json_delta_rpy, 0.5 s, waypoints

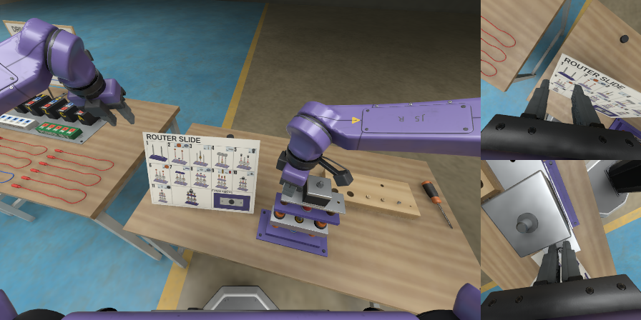R 381 -131 280, 0 0 -100, -88 48 0, 10. L 546 331 383, 34 6 -94, 17 -98 0, 38. Base. Head 0 50. Camera 127 -1 702, 64 0 -77, 0 -100 0

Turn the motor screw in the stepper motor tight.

{"right": {"position": {"x": -0.8, "y": 1.1, "z": 0.3}, "rotation": {"roll": 0.0, "pitch": 0.0, "yaw": 6.6}, "grip": 0.26}, "left": {"position": {"x": -0.2, "y": 0.3, "z": 0.0}, "rotation": {"roll": -0.1, "pitch": 0.0, "yaw": -0.4}}, "base": {"forward": -0.2, "left": 0.0, "turn_left": 0.1}}
